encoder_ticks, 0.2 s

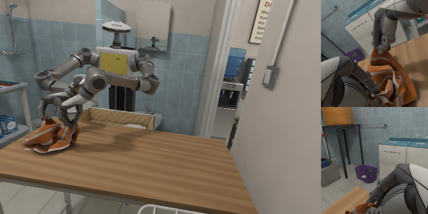R joints 64 27 -70 95 12 -108 150, 755 -85 953, 64 10 -76, 32 -94 14, 0, tips 18 46 133, 25 62 135, 7 62 135, -11 58 132. L joints 70 33 -49 75 83 -68 -19, 767 53 952, 0 0 -100, -38 92 0, 0, tips 19 -50 131, 24 -64 135, 6 -61 133, -11 -60 131. Torso joints 685. Base. Camera 1429 491 1322, -94 -7 -34, -11 99 10
2778,2357,1256,3132,2187,814,3759,0,18,46,133,25,62,135,7,62,135,-11,58,132,2843,2423,1487,2902,2995,1275,1828,0,19,-50,131,24,-64,135,6,-61,133,-11,-60,131,685,0,0,2048

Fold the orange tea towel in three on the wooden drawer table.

2857,2400,1153,3159,2299,838,3854,0,19,63,125,23,49,130,6,57,133,-11,58,132,2843,2426,1487,2907,2994,1275,1834,0,20,-63,125,23,-54,131,6,-59,132,-11,-61,131,685,0,0,2048
